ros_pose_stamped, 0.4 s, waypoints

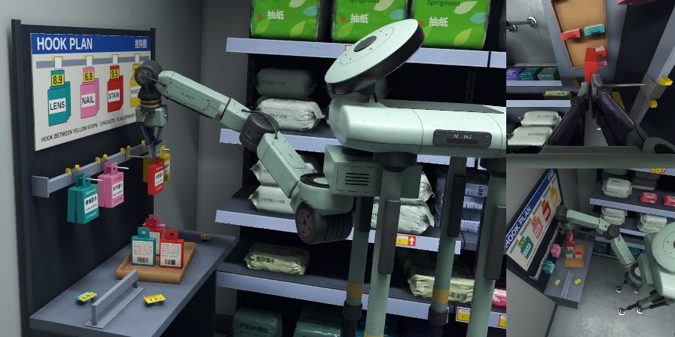R 716 -348 358, -5 -20 -98, 97 -23 0, 2. Base. Camera 394 1345 720, 1 -97 -23, -100 -2 5
pose: {position: {x: 0.7158, y: -0.3480, z: 0.3582}, orientation: {x: 0.781, y: 0.615, z: -0.083, w: 0.064}}
gripper: {position: 0.0015}
base: {forward: 0.0000, left: 0.0000, turn_left: 0.000}

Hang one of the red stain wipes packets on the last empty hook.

pose: {position: {x: 0.7248, y: -0.3495, z: 0.3572}, orientation: {x: 0.781, y: 0.617, z: -0.080, w: 0.063}}
gripper: {position: 0.0000}
base: {forward: 0.0000, left: -0.0001, turn_left: 0.000}
